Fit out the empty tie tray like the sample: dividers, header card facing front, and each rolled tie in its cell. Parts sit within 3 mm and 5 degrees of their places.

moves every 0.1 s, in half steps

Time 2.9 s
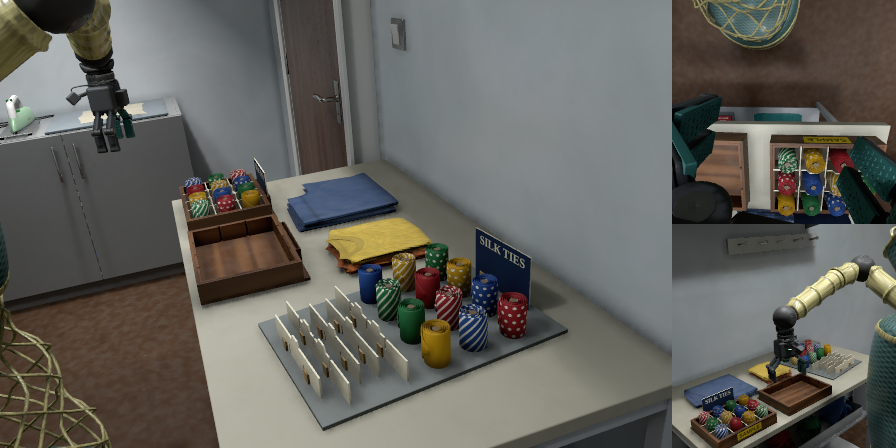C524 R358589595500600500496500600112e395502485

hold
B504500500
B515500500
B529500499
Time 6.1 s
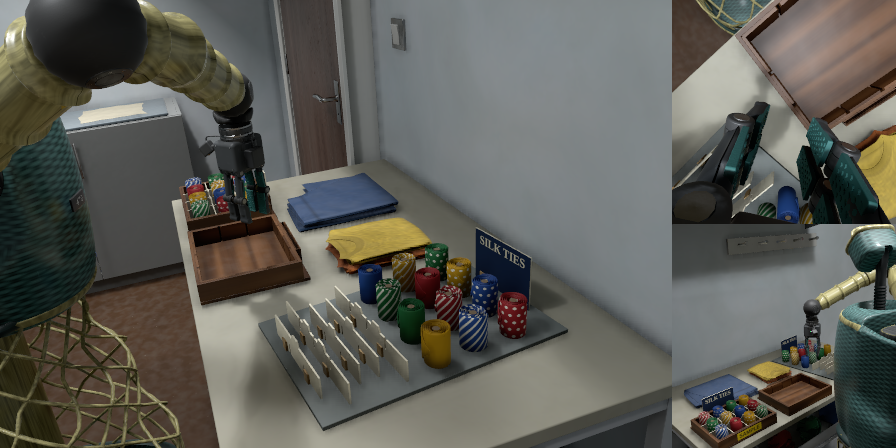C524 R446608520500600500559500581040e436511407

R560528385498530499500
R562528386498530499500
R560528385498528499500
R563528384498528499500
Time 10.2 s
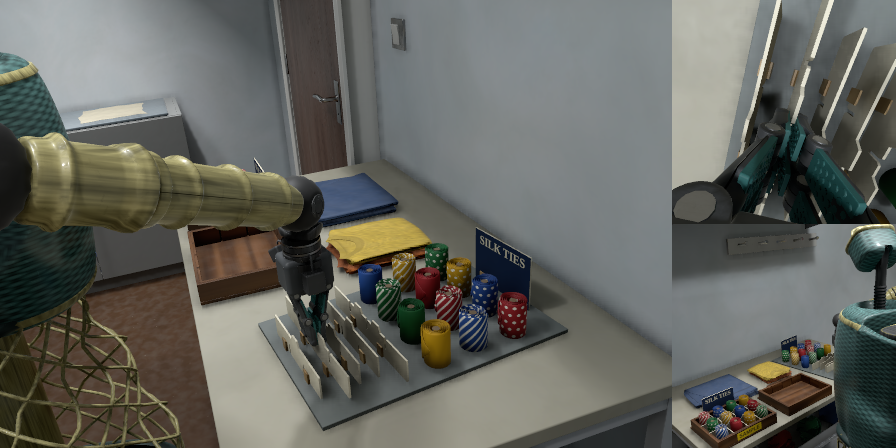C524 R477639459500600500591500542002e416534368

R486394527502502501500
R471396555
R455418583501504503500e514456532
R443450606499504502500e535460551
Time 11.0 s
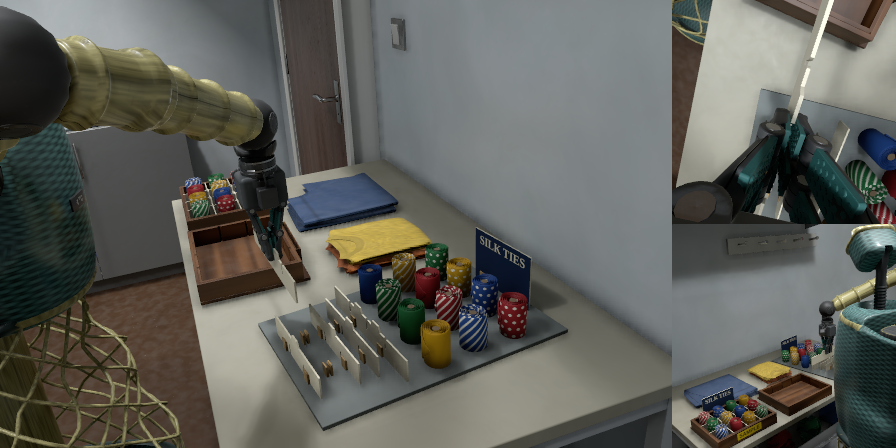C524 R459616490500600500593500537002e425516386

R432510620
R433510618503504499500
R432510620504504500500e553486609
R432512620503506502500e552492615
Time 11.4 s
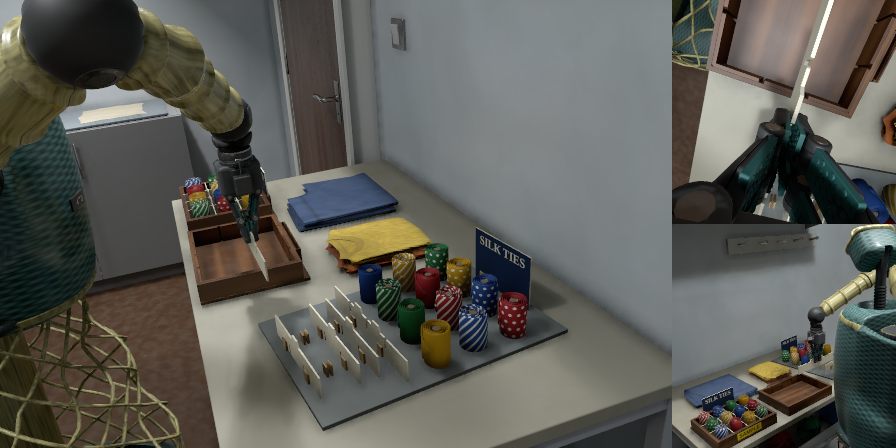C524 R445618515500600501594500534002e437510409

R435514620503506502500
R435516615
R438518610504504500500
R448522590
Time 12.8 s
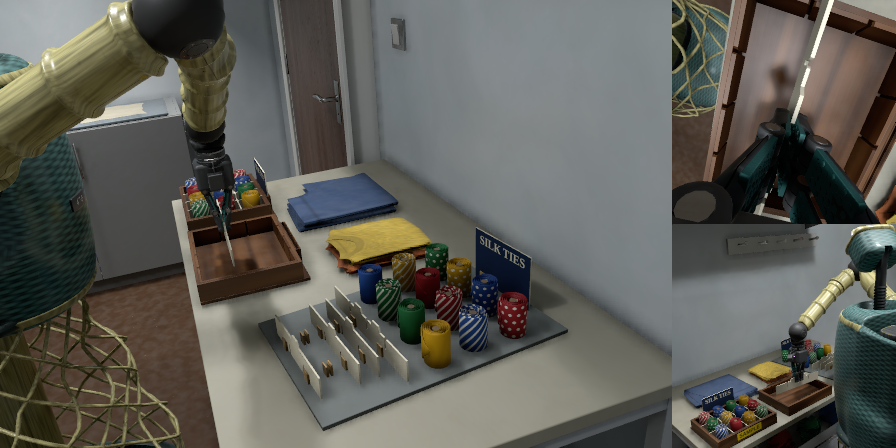C524 R424628553499600504596500529002e449511450

R500500500
hold
hold
R500500500
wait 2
R498502499
R498506496
R498508496
R498508496500498500500
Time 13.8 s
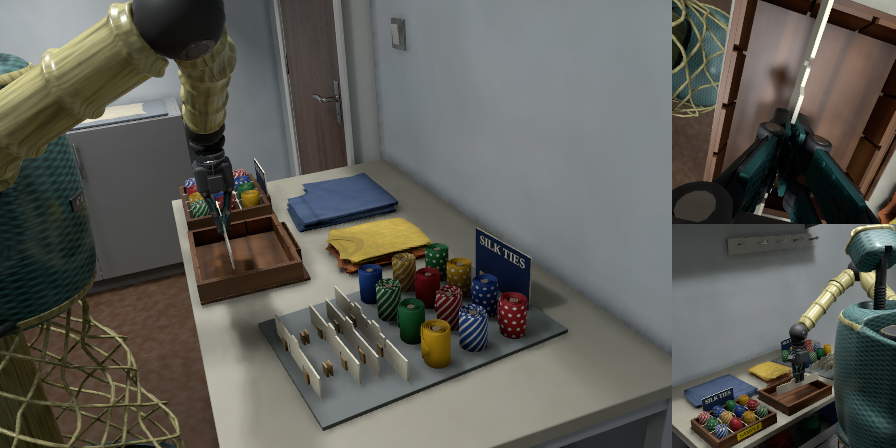C524 R424629552499600504596500529002e450511449

R496508495
R496510495
R497510498
R498510499
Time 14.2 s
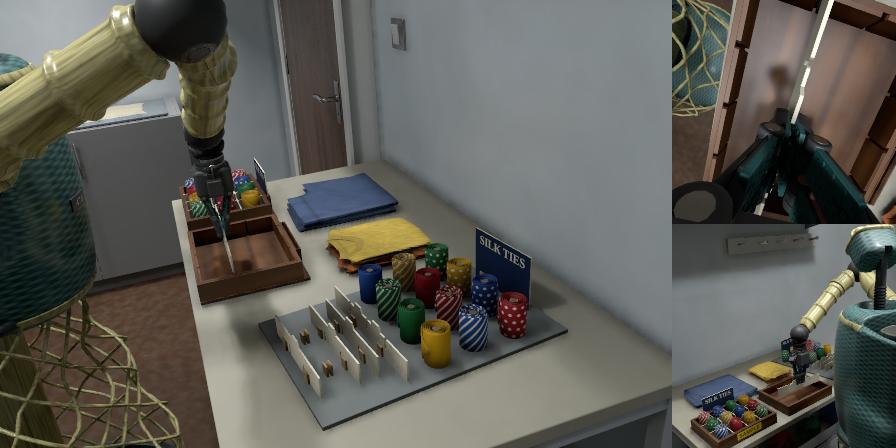C524 R423631551499600504596500529002e450512449

R498510499
R498510499
R501510498
R501510498
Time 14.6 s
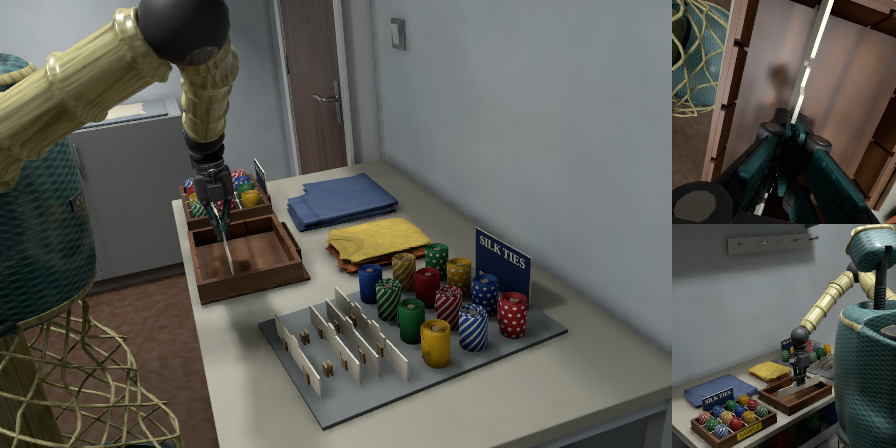C524 R423633551499600504596500529002e451514450

R501510498
R500510500498498499500
R500510500
R500508500498500499500
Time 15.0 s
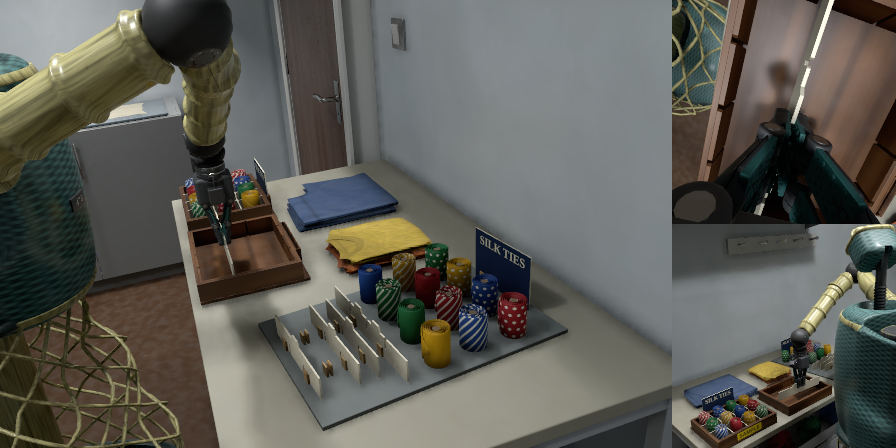C524 R423635551499600503595500530002e451514452

R500508500497500498500
R499508502497500498500
R499510502497500498500
R499508502
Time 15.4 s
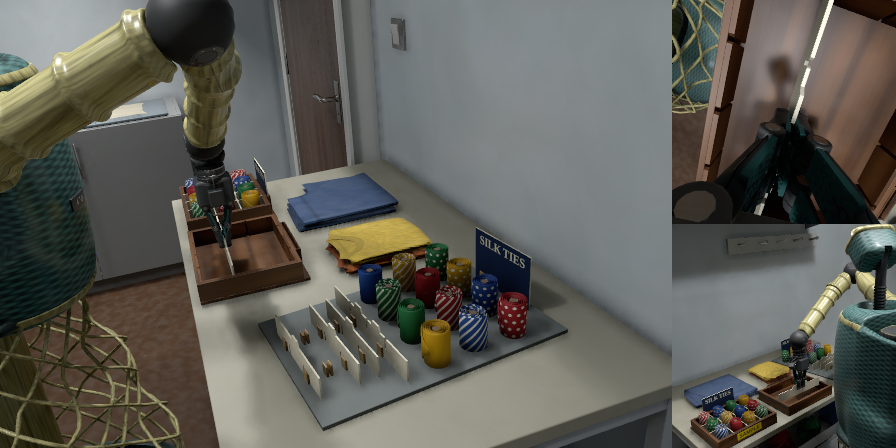C524 R423637551500600501595500530002e451514455

R499508502498500499500
R499510502
R500510500
R500510500
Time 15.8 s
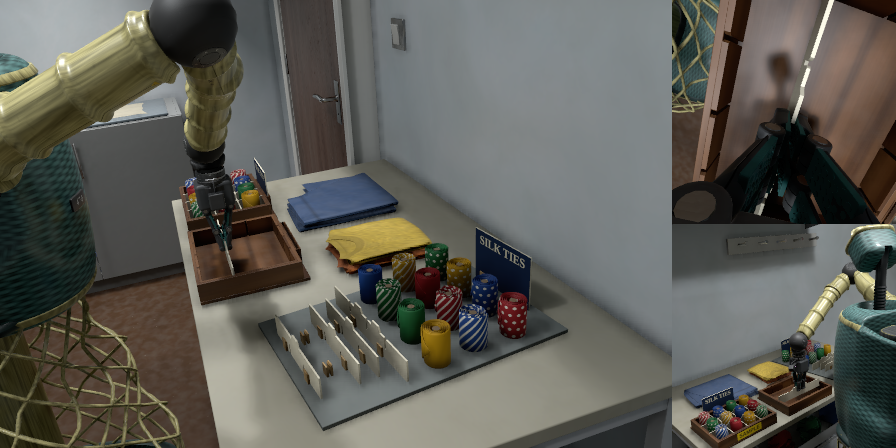C524 R423639552501600500595500530002e452515456

R500510500
R500512500
R500512500
R500510500
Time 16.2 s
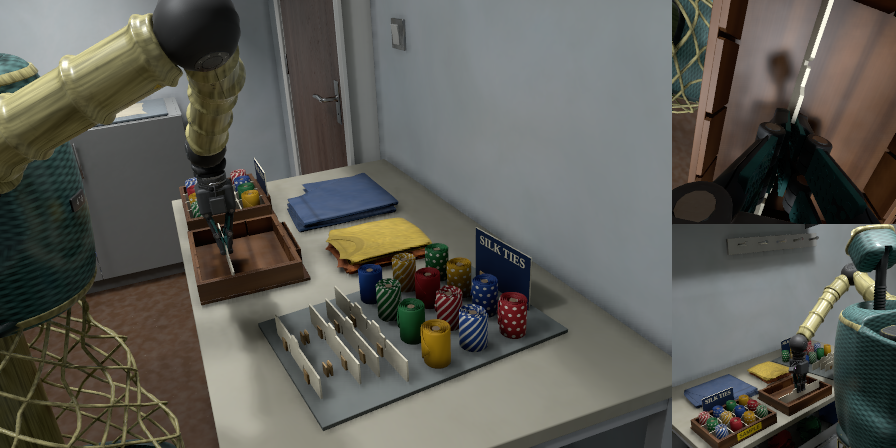C524 R423642551500600500595500530002e453517457

R500508500
R500508500
R500508500500500500510
R500504500500500500506
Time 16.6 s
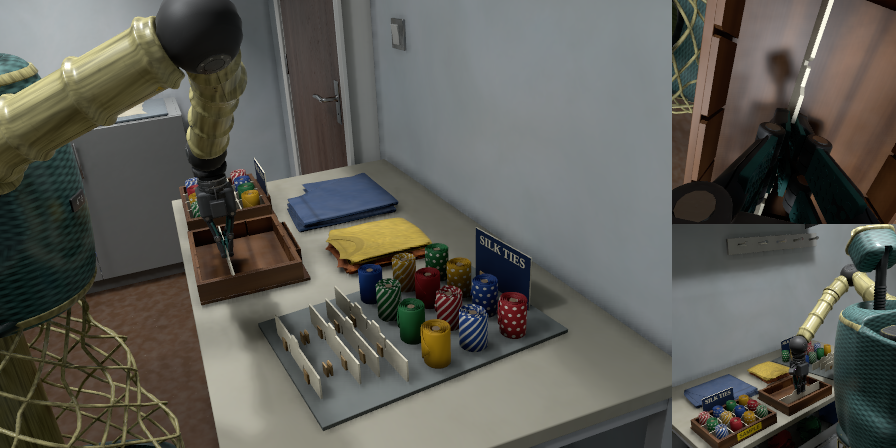C524 R423644551501600499595500530002e453518458

hold
hold
hold
hold
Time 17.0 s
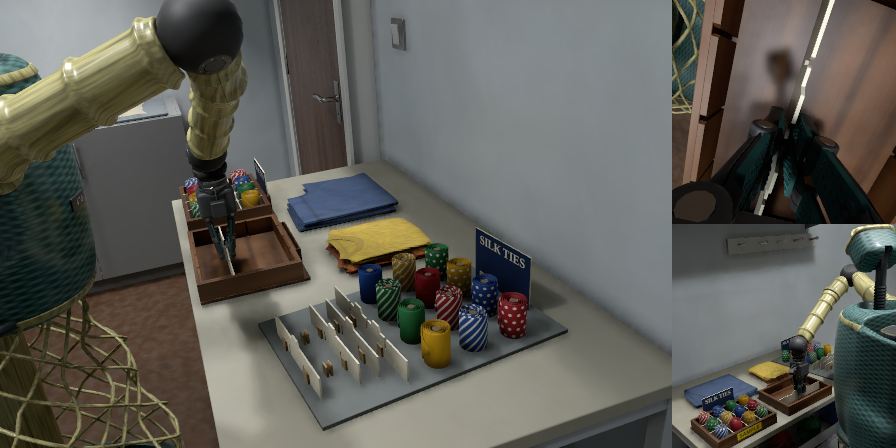C524 R423644551501600500595500530012e453518458

R499478502
R501454498
R513424487
R529410468499498502500
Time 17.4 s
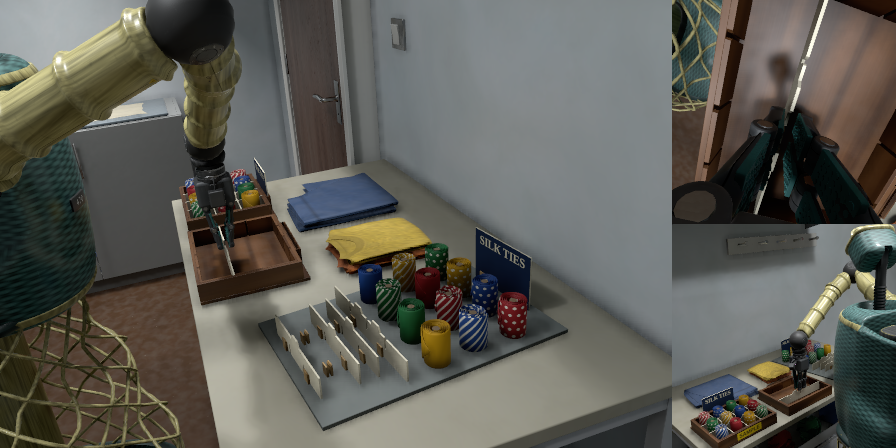C524 R424635550501600500595499530012e450512453

R557426441
R579456415500496500500
R591480403500496500500
R595490401498496499528e476522381
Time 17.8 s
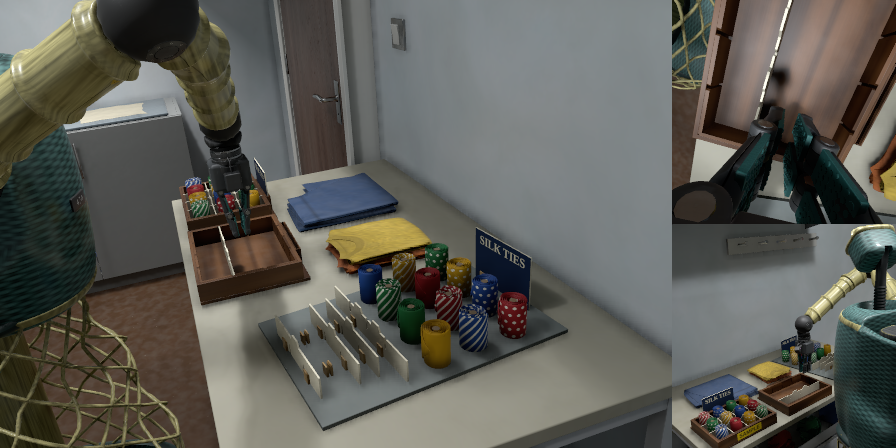C524 R436624537500600500595500532012e444509429

R592494401498496499500
R592498401497496501500
R593498400498496499500
R593498400498496499500
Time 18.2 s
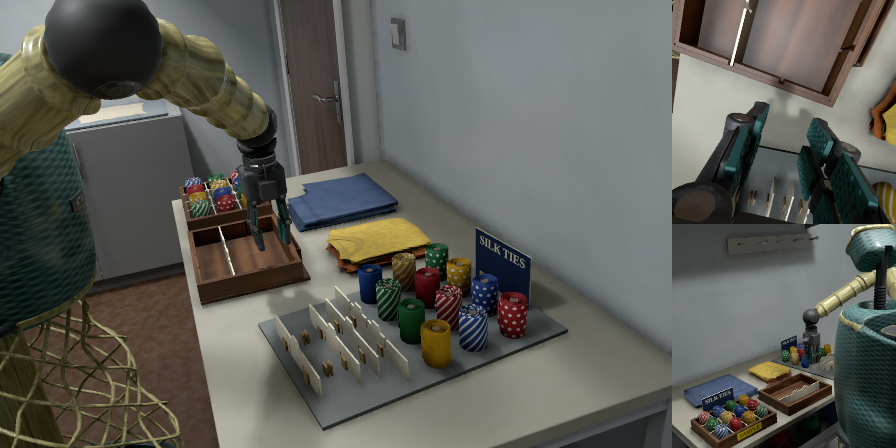C524 R458622514500600500594500535040e438515406

R593498400498496499500
R592498401498496499500
R592500401498496499500
R592500401498496499500
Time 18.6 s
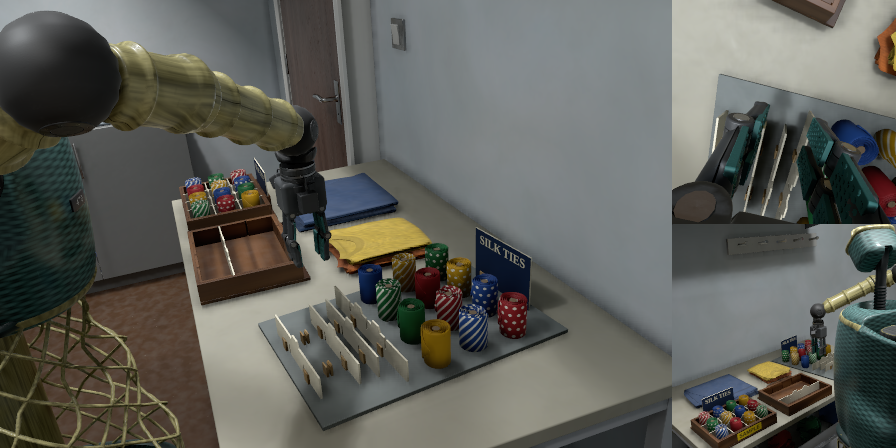C524 R478622492500600500592500538040e431520391

R591504403498496499500
R585508409498496499500
R571512426
R555516444498498499500
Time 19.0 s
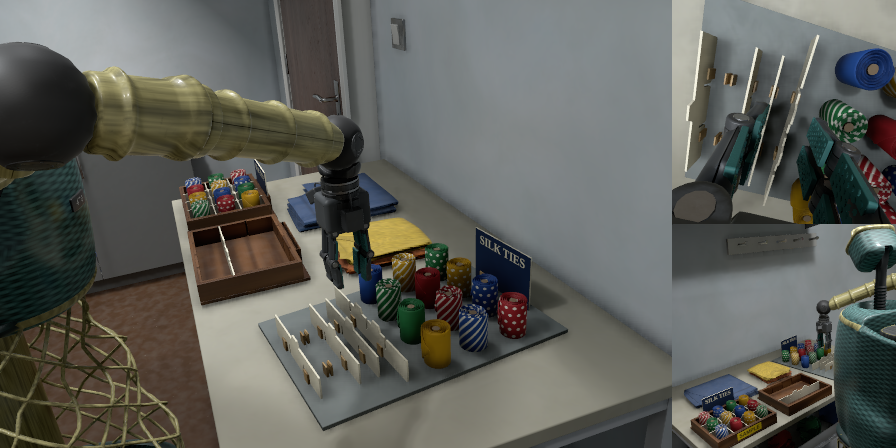C524 R496623473500600500591500541040e427525383

R535520465
R519520481
R509514494
R503506499
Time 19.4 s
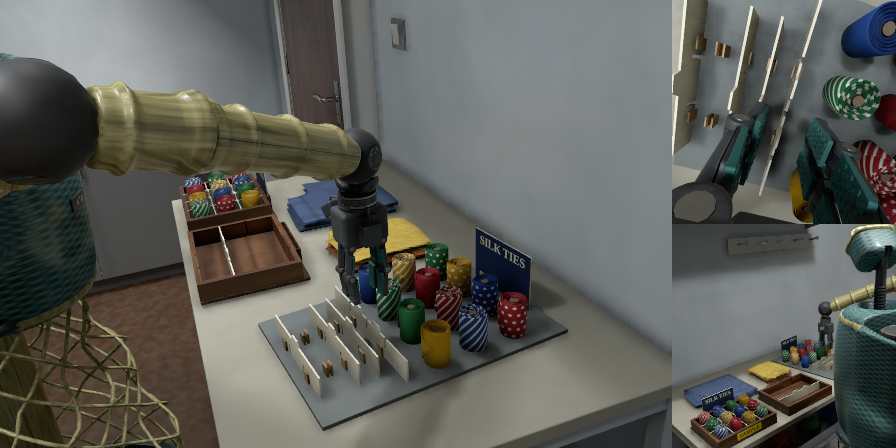C524 R501627468500600500591500541040e428528382

hold
hold
R499500502
hold
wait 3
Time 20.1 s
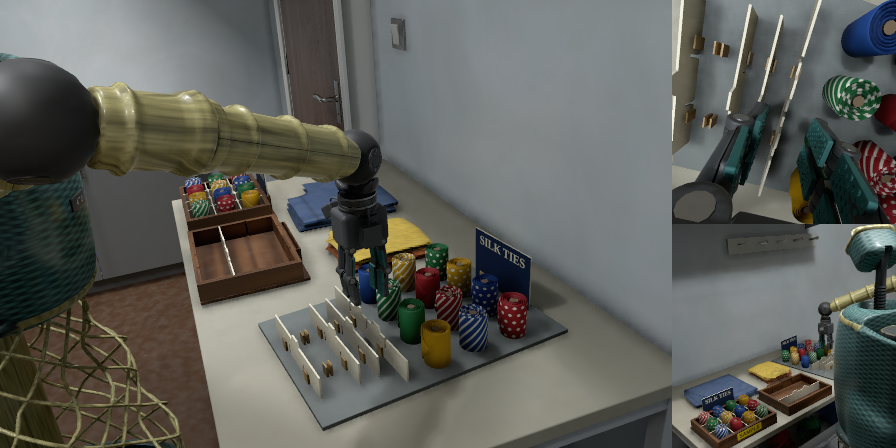C524 R501627468500600500591500541040e428528383

R498516503500500500472
R497532505
R497544505
R500546504500498500500e512526503
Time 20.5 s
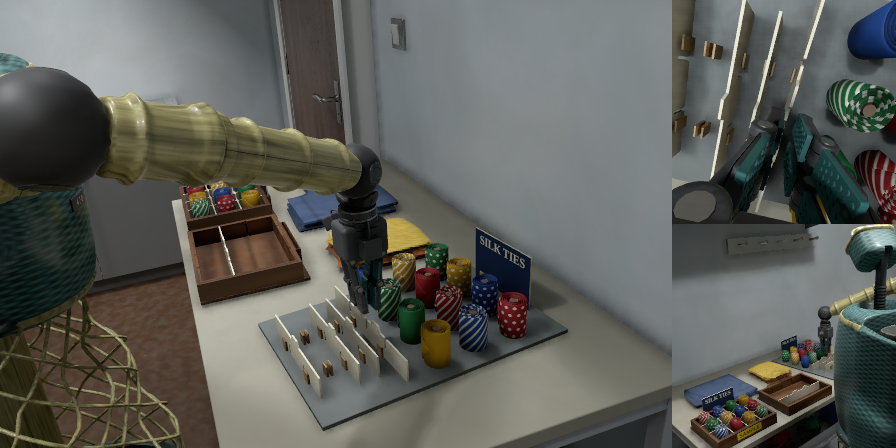C524 R500635469500600500591500541012e430530383

R499544502
R499538502
R499528502
R499522502
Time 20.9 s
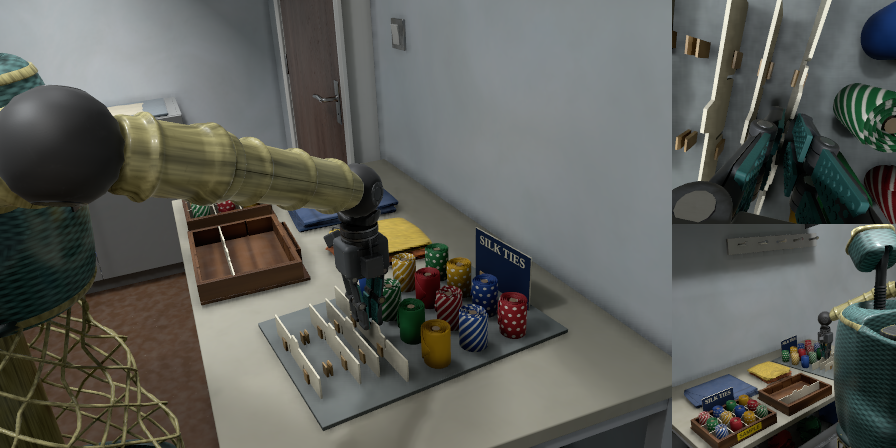C524 R500641469500600500591500542012e432535384

R499516502
R500508500
hold
R499498502500500500488
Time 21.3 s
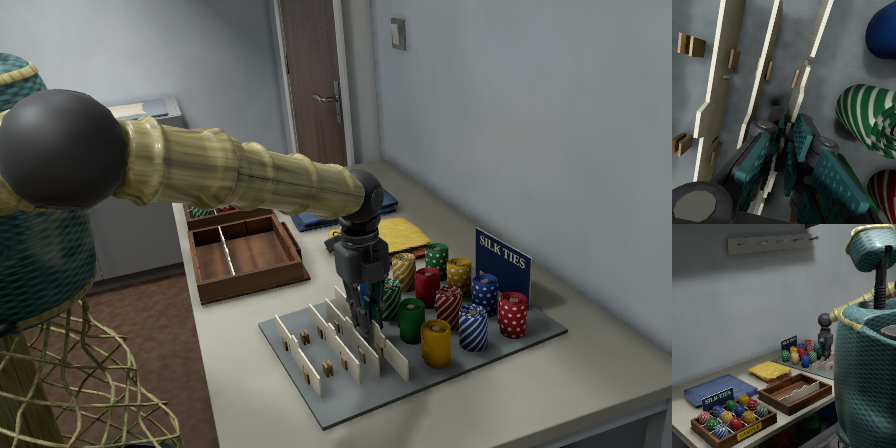C524 R501644469500600500591500542012e432536384

R499498502
hold
hold
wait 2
R499480502
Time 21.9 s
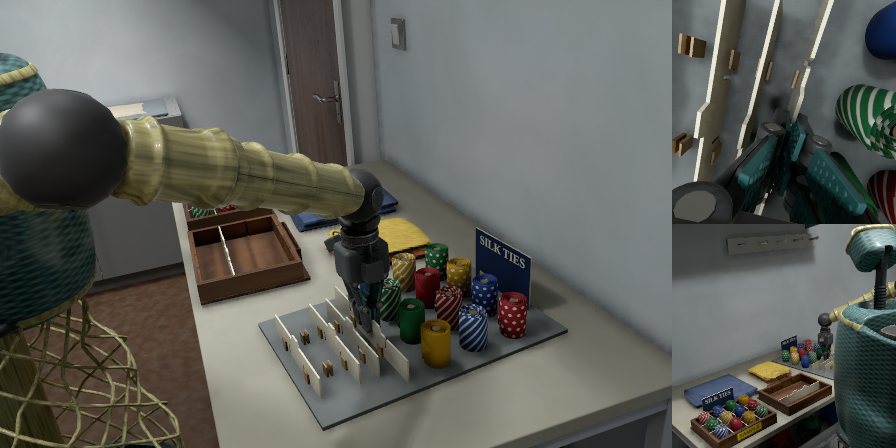C524 R500644469500600500591500542002e432536384

R499456502
R495420509
R485398521500502500500
R463406553
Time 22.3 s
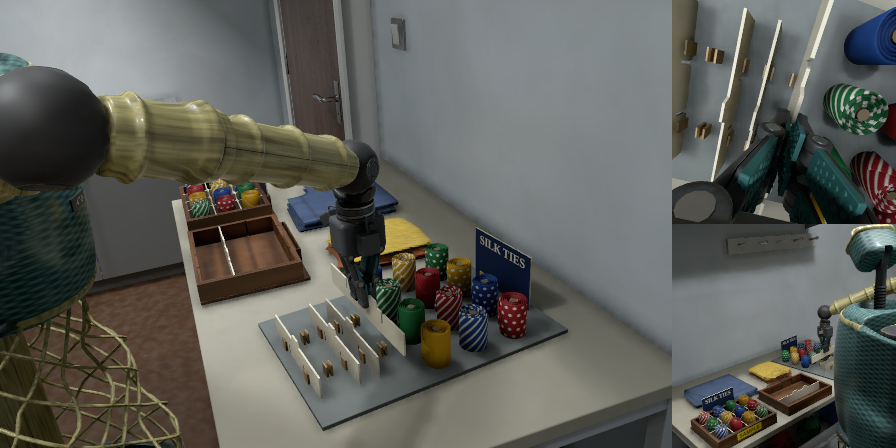C524 R500632470500600500591500542002e429529383

R443432583500504500500
R432462601502504501500
R427484610503504502500
R424498611503504502500
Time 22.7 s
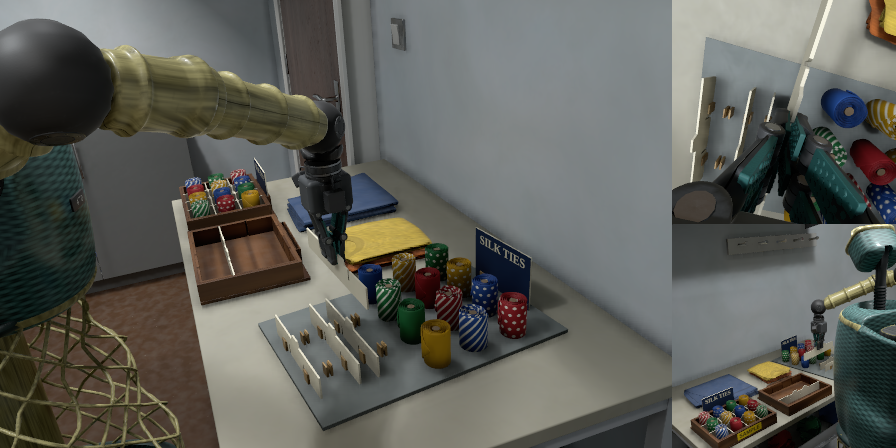C524 R487619488500600500592499539002e431520391

R422504610502504501500
R422506610502504501500
R422508610503504502500e536490576
R424508611503506502500e536492580
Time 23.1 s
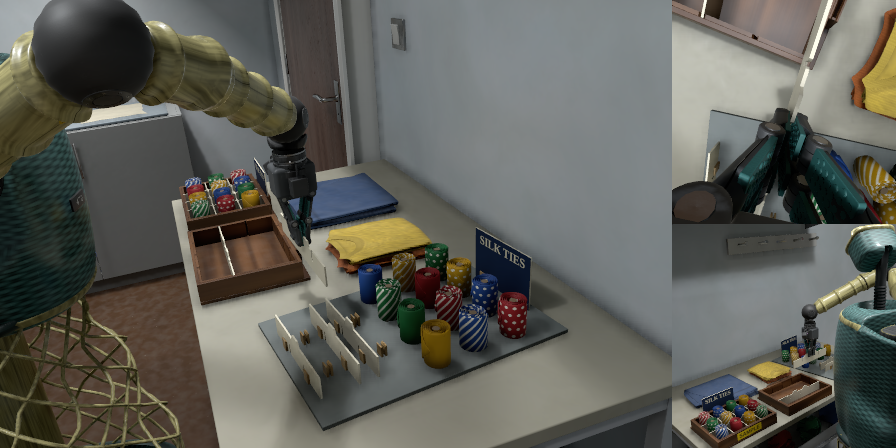C524 R469620513500600501593500536002e439515407

R424508611
R422508610503504502500
R422510610503504502500
R424514606503504502500
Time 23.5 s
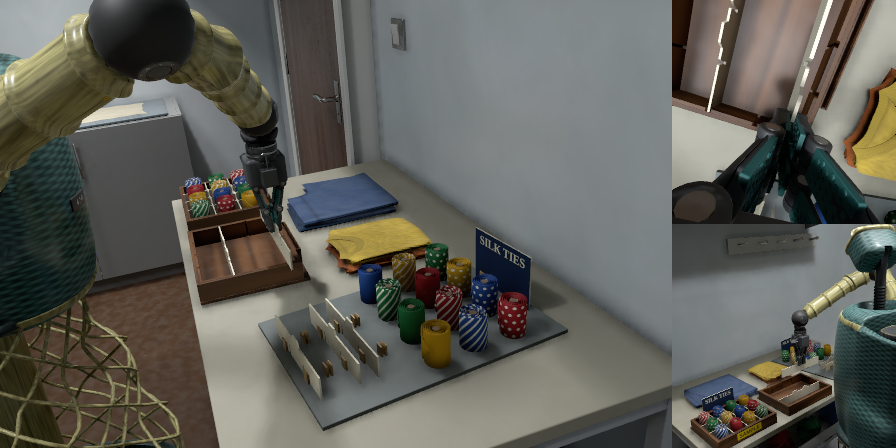C524 R453622536499600502594500533002e446513427

R431516599504504500500
R444518581503504499500
R458520561
R475522538502502501500
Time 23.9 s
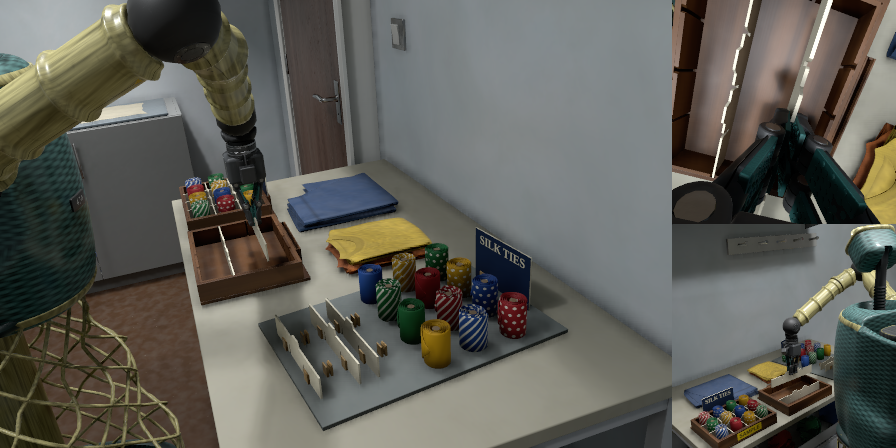C524 R440626554499600503595500530002e449512447

R488522521
R496514507
R499506502
R500502500
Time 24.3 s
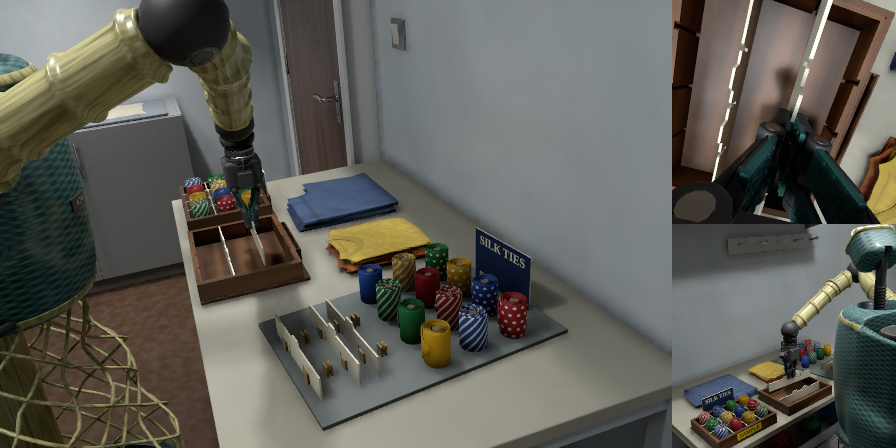C524 R439629556499600504595500530002e451514450

hold
hold
hold
R498502499
R498506499
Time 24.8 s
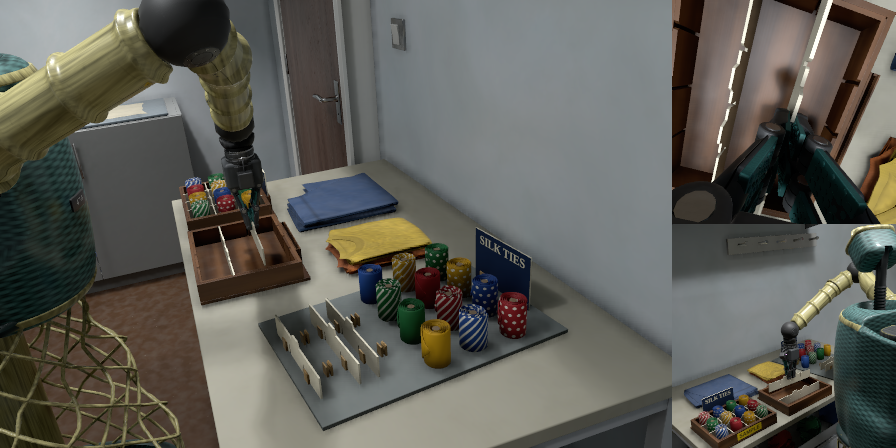C524 R439630556499600504595500530002e451514450

R500508500
R500510500
R500510500
R500510500
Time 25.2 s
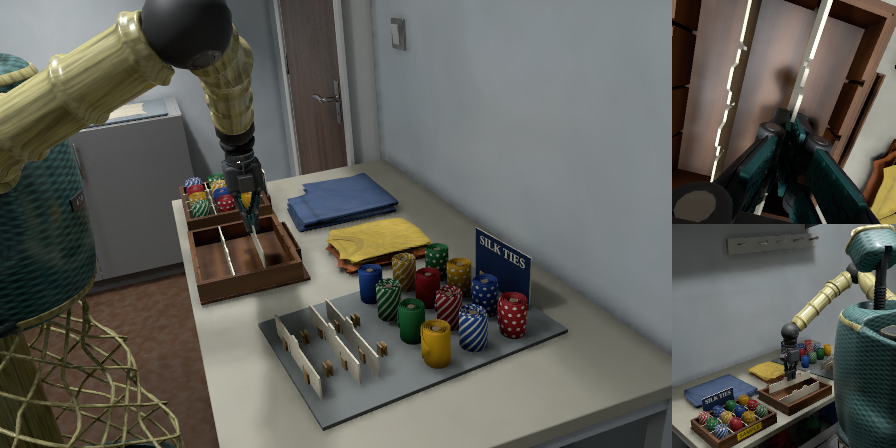C524 R439631556499600504595500530002e451515451

R501510498
R501510498
R501510498
R499512497
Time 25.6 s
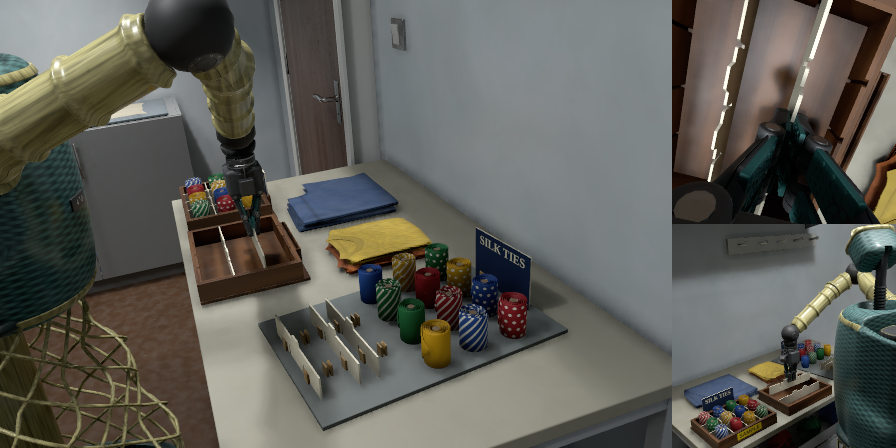C524 R439634556499600504595500530002e452516451

R499512497
R500510500497500501500
R500510500496500500500
R500510500497500498500
